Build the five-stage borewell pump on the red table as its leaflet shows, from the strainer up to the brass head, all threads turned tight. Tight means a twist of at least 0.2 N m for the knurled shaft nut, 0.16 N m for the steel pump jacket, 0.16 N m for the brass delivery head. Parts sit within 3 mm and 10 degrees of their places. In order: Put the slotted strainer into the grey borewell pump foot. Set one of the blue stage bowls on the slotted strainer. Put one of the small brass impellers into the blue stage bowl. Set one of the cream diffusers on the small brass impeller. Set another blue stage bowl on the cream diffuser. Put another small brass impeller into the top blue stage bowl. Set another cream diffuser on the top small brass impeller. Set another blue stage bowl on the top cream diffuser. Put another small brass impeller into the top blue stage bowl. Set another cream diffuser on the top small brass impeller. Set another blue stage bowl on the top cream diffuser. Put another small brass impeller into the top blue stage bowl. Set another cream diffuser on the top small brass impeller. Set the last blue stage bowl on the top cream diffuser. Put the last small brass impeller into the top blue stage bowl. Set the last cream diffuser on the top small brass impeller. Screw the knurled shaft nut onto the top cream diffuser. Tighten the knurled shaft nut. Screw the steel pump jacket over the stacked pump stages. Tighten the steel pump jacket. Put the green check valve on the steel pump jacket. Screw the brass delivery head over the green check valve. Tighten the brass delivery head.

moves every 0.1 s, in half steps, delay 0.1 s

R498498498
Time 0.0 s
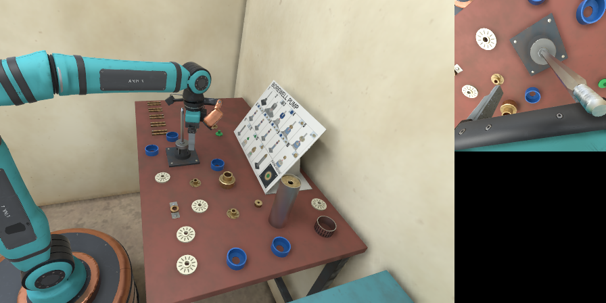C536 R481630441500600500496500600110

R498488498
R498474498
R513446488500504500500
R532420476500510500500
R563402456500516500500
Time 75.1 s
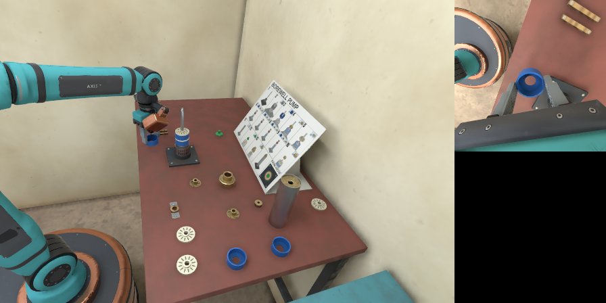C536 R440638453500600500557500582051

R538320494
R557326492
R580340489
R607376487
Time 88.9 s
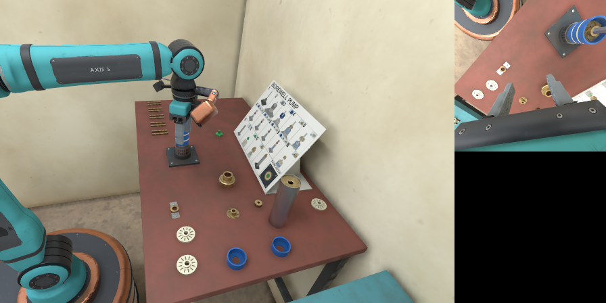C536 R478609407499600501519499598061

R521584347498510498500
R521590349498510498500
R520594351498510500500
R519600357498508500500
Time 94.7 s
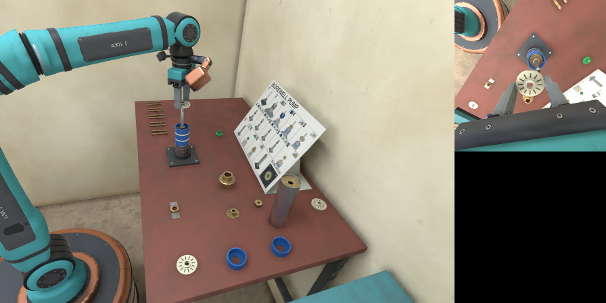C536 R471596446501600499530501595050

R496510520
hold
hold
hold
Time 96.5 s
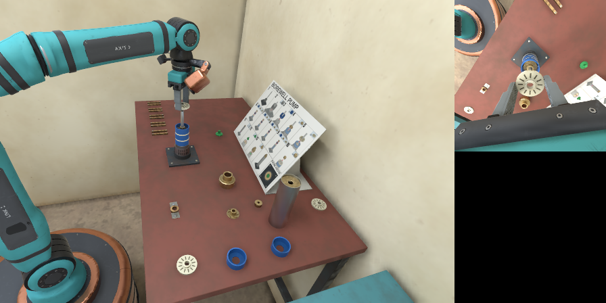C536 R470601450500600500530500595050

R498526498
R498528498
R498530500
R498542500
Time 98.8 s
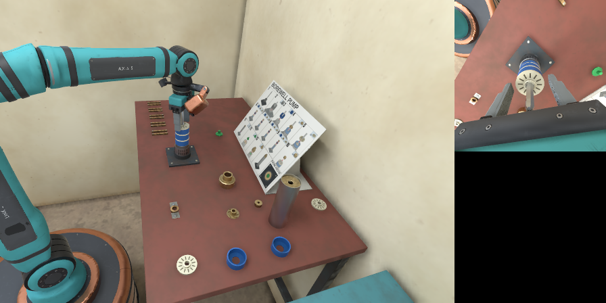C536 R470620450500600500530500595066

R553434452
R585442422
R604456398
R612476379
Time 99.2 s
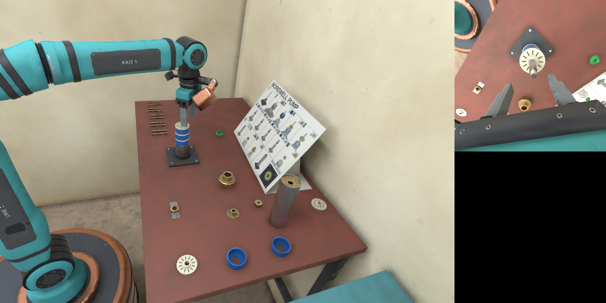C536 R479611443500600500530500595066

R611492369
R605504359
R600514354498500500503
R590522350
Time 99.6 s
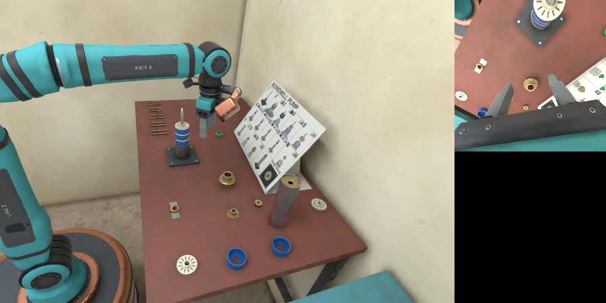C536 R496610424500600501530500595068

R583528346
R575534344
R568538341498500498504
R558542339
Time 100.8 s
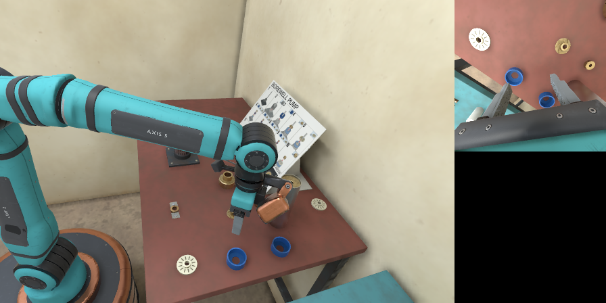C536 R522633351500600501530499595073

R494564435
R495540468
hold
hold
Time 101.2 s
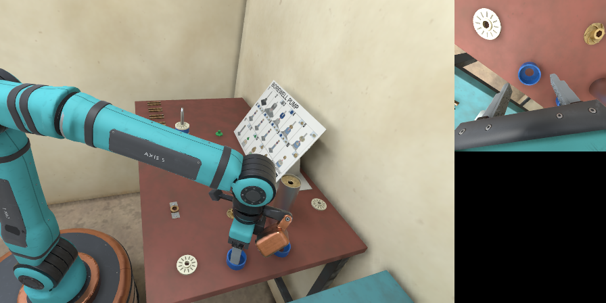C536 R522642341500600500530500595073

hold
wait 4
R497498503
hold
hold
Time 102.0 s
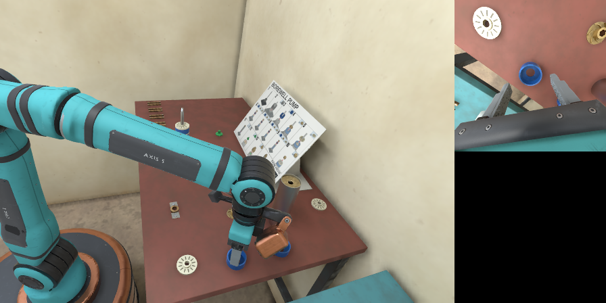C536 R522643341500600500530500595073

hold
hold
R500512500
R500526500
R500546500
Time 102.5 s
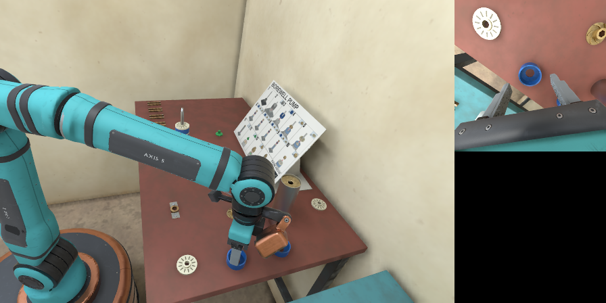C536 R522643341500600500530500595073

R500556500
R498552500
R498540502
R498522502
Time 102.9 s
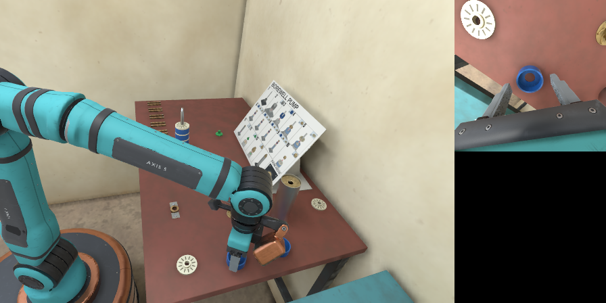C536 R522651341500600500530500595073

R498510502
hold
hold
R498498500500500500473
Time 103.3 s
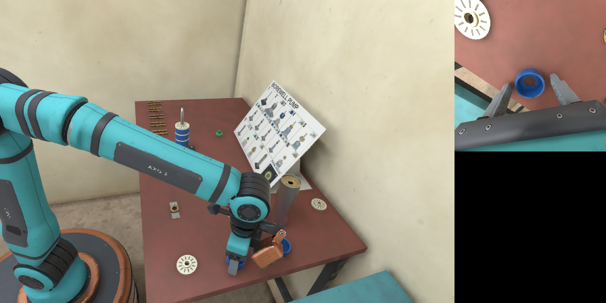C536 R522654341500600500530500595073

hold
hold
hold
hold
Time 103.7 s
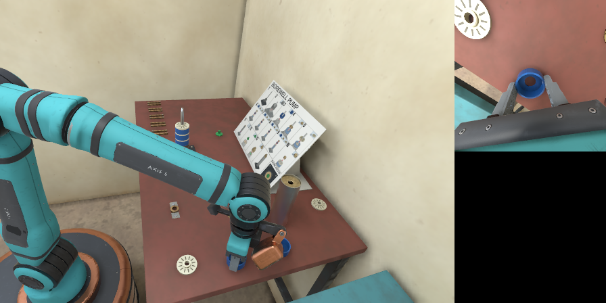C536 R522654341500600500530500595051

hold
R498482502
R497462505
R490426518
R481396539
R469376565
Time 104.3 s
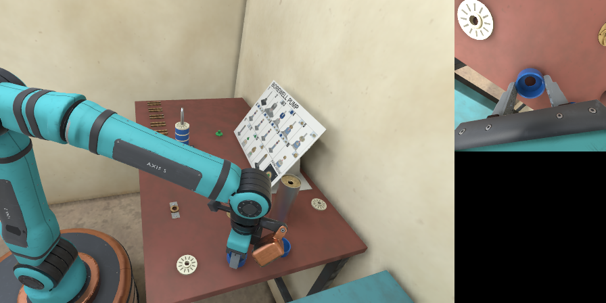C536 R522651341500600500530500595051

R458370589
R449374610
R442382623
R438392632
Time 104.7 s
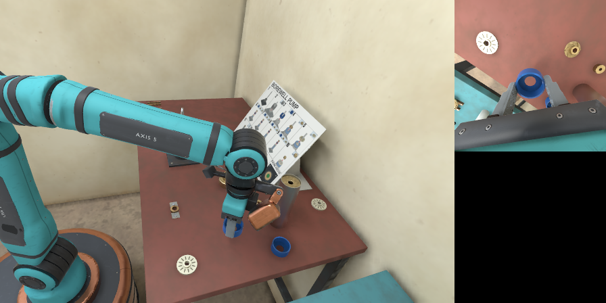C536 R516631353501600499530500595051

R435400637
R432410641
R429416644
R429424648
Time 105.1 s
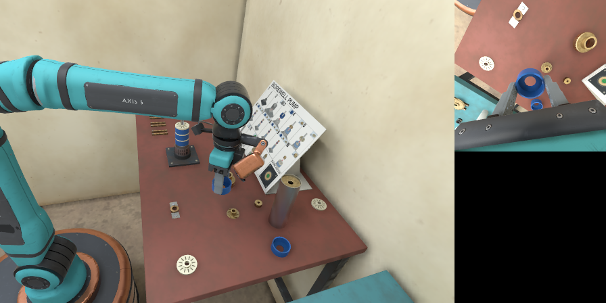C536 R508617371501600499530501595051

R428428650
R427436654
R427442656
R426450658
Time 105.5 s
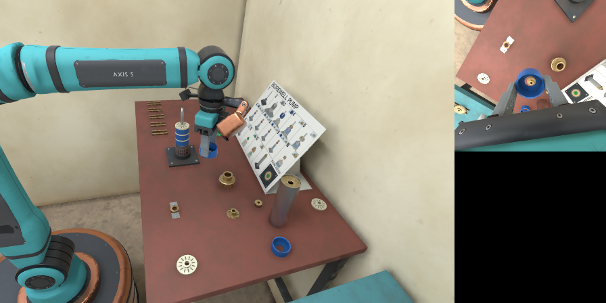C536 R496604396501600499530501595051

R424458657
R424466659
R424476661
R424486657
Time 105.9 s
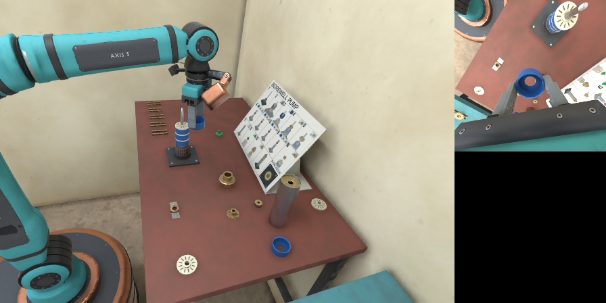C536 R484597420501600499530501595051

R431494649
R441500620
R456504589
R474504552
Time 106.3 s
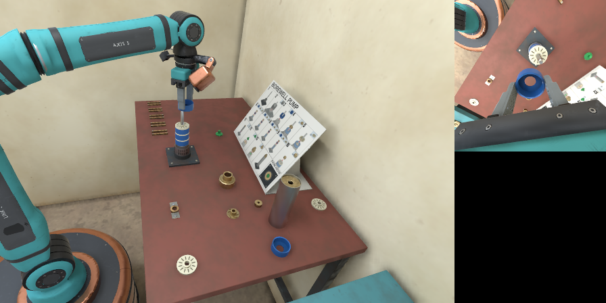C536 R473595443501600499530501595051

R486502526
hold
hold
hold
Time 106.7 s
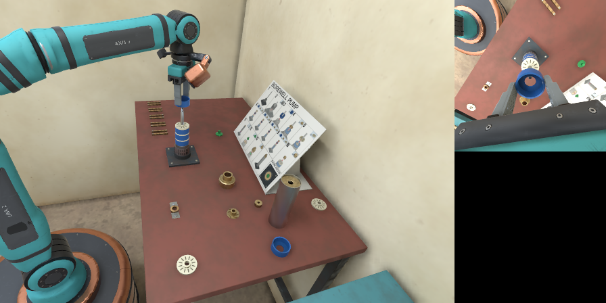C536 R470596450500600500530500595051

hold
hold
hold
R499498496
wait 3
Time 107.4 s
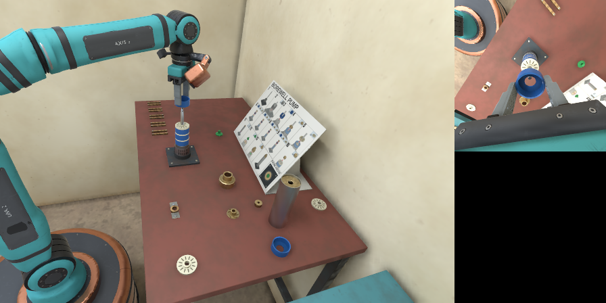C536 R470596450500600500530500595051

hold
R497514495
R497534495
R497566497
R497588497
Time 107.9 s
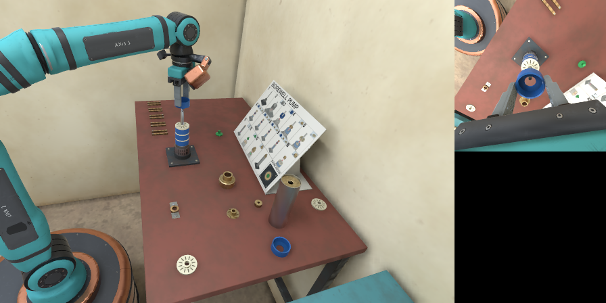C536 R470598450500600500530500595051

R498590498
R498580498
R498560498
R497542497
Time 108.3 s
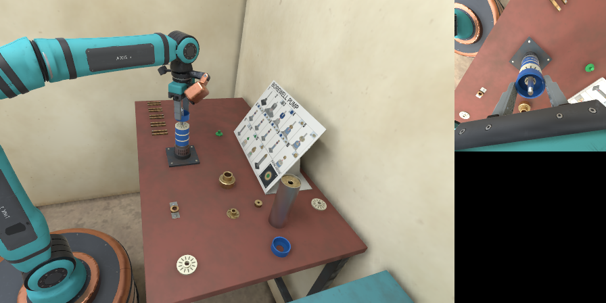C536 R470610450500600500530500595051

R497524497
hold
hold
hold
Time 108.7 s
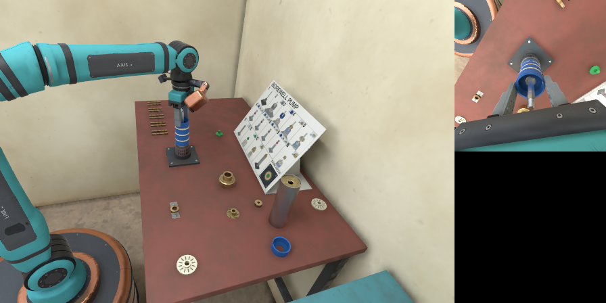C536 R470617450500600500530500595051

hold
R498498500500500500516
hold
hold
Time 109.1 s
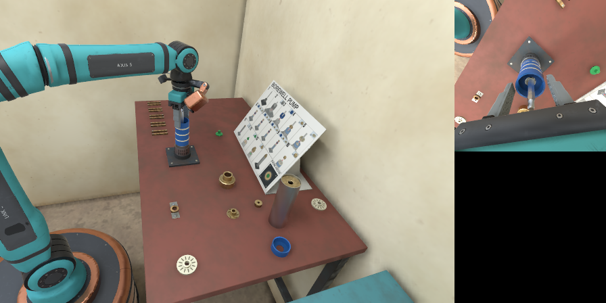C536 R470617450500600500530500595067

hold
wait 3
R497498495500500500480
hold
hold
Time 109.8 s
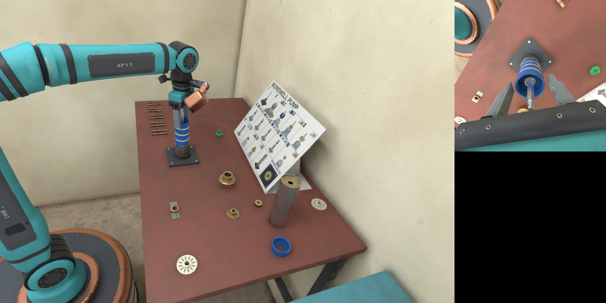C536 R470617450500600500530500595054

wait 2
R498496498500500500495
R500496500
hold
R498498500500500500516
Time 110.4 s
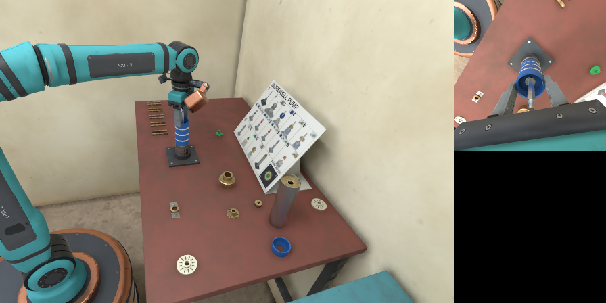C536 R470617450500600500530500595051

hold
hold
hold
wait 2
R498484498
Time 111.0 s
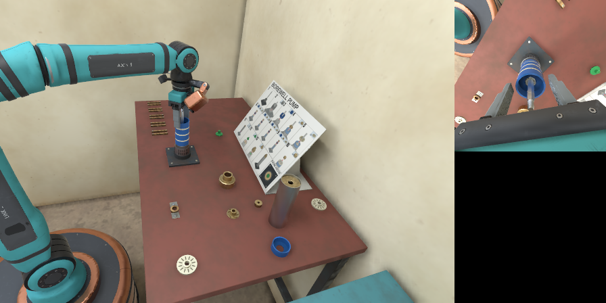C536 R470617450500600500530500595067

R501468496
R507438487500502500500
R519422471500504500500
R543432436500510500500
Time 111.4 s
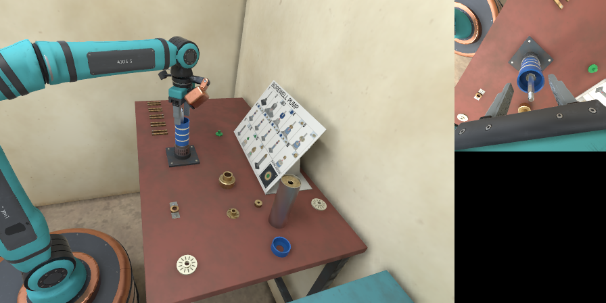C536 R470612449500600500530500595067

R567462402500516500500
R582498379500520500500
R588522368500524500494
R591538366500526500500
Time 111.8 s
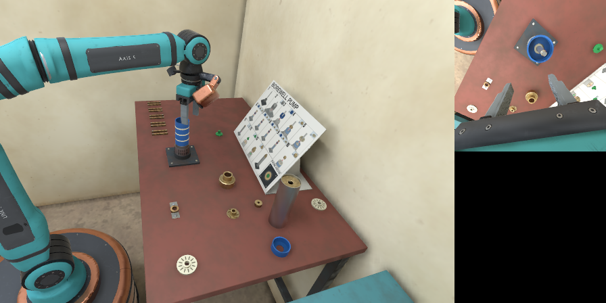C536 R481606435500600500538500593067

R591548366500530498490
R590556368498530498500
R588562370498532498492
R588568372498532500500
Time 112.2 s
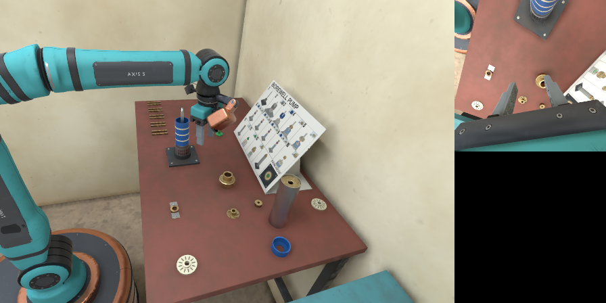C536 R495614416499600501551500586042

R585572373498530500500
R584580377498528500500
R581584381498526498500
R575588390498524498500
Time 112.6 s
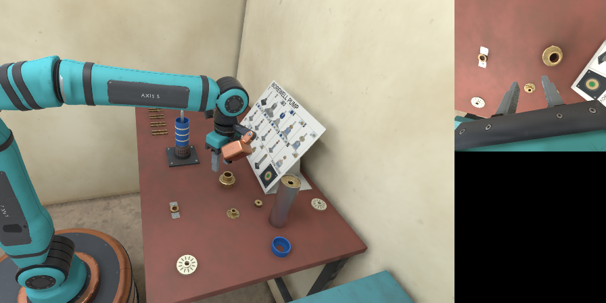C536 R509625397499600501564500577042

R567590402498520498500
R547580426498516500500
R529564453
R513540476
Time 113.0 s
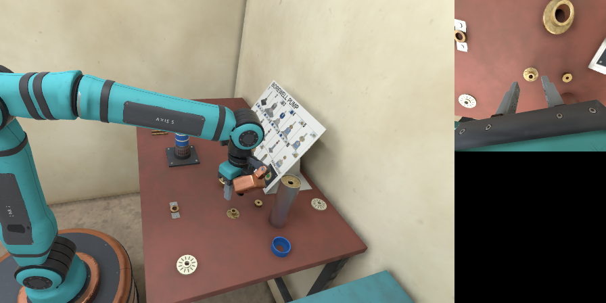C536 R519639382499600501572500569042

hold
hold
hold
hold
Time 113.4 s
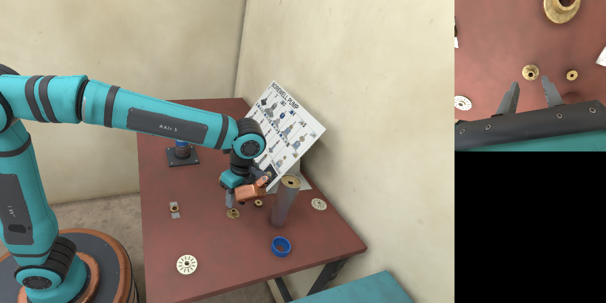C536 R521643380500600500573500568042

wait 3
R498498502
hold
hold
R498512500
R498526500
R500546500
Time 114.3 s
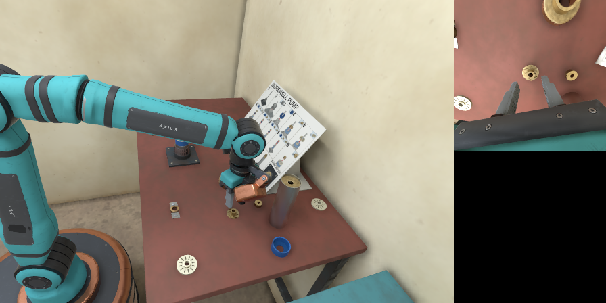C536 R520643381500600500573500568042

R500556500
R498552500
R498540500
hold
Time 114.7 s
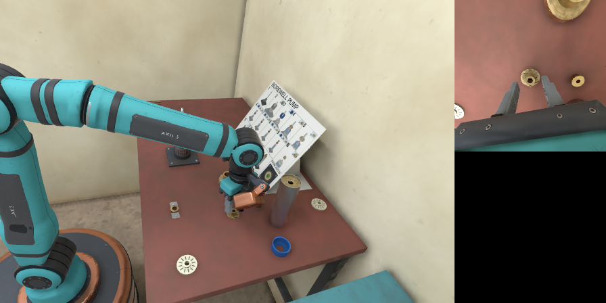C536 R521651381499600500573500568042

R498510500
hold
hold
R498498500500500498470
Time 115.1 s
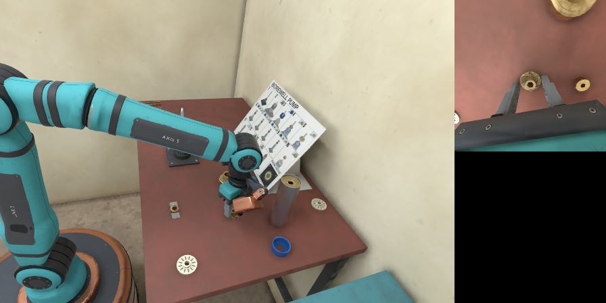C536 R521654381500600500573500568042

hold
hold
hold
hold
